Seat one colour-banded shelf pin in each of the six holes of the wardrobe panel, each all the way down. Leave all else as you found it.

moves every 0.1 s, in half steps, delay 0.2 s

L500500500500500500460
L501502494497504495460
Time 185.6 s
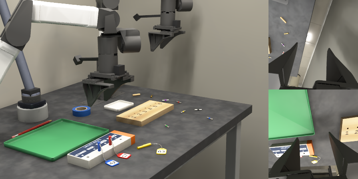C516 R468602572497600500557502582075 L520585693501600502557498582075

L503506484490512486460
L511518459485518481474
L518530432482520476500
L526540411484520477500
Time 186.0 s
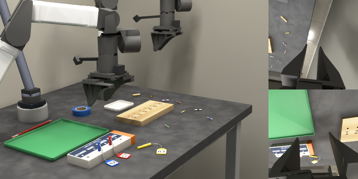C516 R468602572497600500557502582075 L520586691505600498561499579023

L531546398486520479500
L534546394485516481500
L533544398487514483500
L532542402486514485500
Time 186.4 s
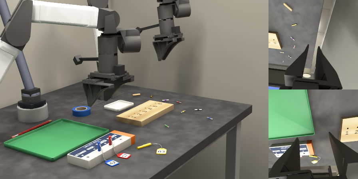C516 R468602572497600500557502582075 L525594675517598486570498571022

L530544402486514485500
L531546400485514483500
L529548398483516481500
L524544411483518481500
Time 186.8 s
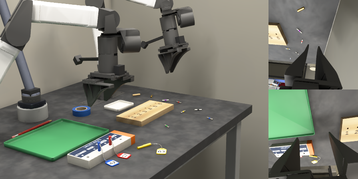C516 R468602572497600500557502582075 L530601659523595477575497566022

L519538430483520481500
L512528457487516483500
L506518479490510486500
L503510492494506491500
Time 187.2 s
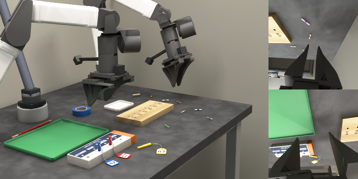C516 R468602572497600500557502582075 L535609643531589465582494557022

hold
hold
hold
L499510494490502490500
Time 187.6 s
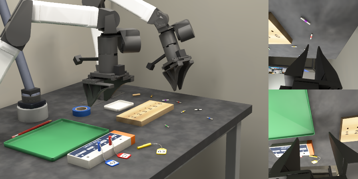C516 R468602572497600500557502582075 L536612641534585460584492554022

L500520490481504484500
L500526488475504481500
L504526489473504479500
L504532491471504479500
L501534494475502481500
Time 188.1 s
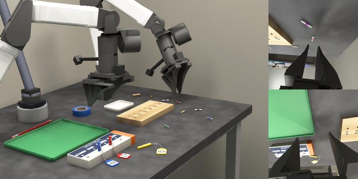C516 R468602572497600500557502582075 L536615640538579452584492554022

L501528496482502489500
L500522498
L498518500
L496518501
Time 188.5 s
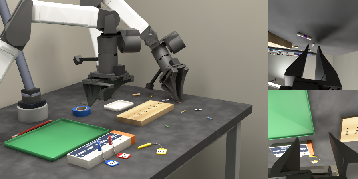C516 R468602572497600500557502582075 L536620638545566440584491554022

L494518501500500500478
hold
hold
hold
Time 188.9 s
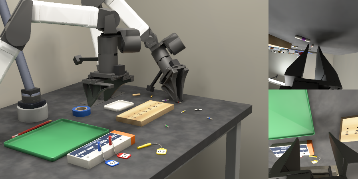C516 R468602572497600500557502582075 L537621638547564439584490554013

L493508503506500503500
L499486504512504502500
L499464504520506500500
L500444500529512497500
L503444496526514493500
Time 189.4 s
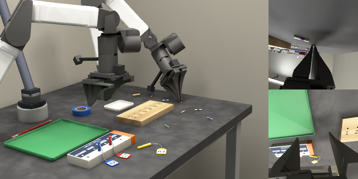C516 R468602572497600500557502582075 L537621638546565439584489553004

L506462499516510493500
L504482501
hold
hold
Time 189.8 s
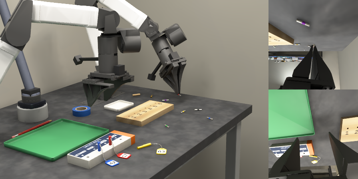C516 R468602572497600500557502582075 L537613638543572446587482545004

R504498487500504500500 L503488496513508494500
R509496473500508498500 L499484492523514494500
R513494462500512498500 L497482485530520493500
R514490456500514498500 L491480482534522492500
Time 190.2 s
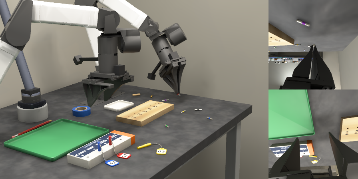C516 R468602571497600500557502582075 L536613638542573447588481544004

R515488452501516496500 L482482474534522492500
R516484448501516496500 L474482467534522494500
R514482446503516496500 L467484459534522494500
R514478444501518494500 L458484454536524494500
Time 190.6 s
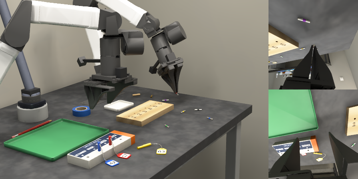C516 R471602564497600500564502577075 L534612634539582458592471528004

R515474440501518492500 L449488446535524496500
R513472439501520492500 L444492441535524498500
R512476437501520494500 L438494438535522498500
R512476435501520494500 L434496437535522498500
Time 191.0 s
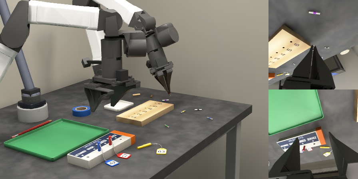C516 R473601553498600500572501570075 L526611626535589471594465507004

R510474435501520492500 L432496437535524496500
R508472432501520492500 L434494437537524497500
R504472432501520492500 L436494439535522496500
R502472431501522492500 L437494442535522496500
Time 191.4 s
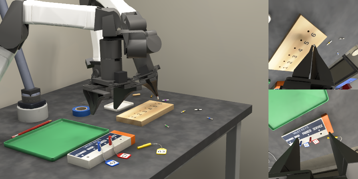C516 R475599541500600501580500560075 L513611614533593486592465485004

R498472431501522492500 L437496444536524494500
R495472430501522492500 L443498447536524494500
R493472430499522492500 L447500454536522494500
R490472431499520494500 L456500461536522494500
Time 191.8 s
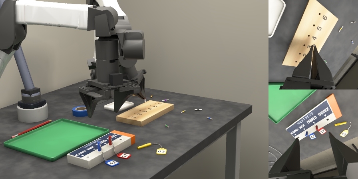C516 R475597529502600500587498549075 L501610603534594502588469464004

R488474433501520494500 L463502467534524494500
R488472433499520494500 L471504472534524492500
R486472434499520492500 L477506480536524492500
R483470438499520492500 L484508485536524492500
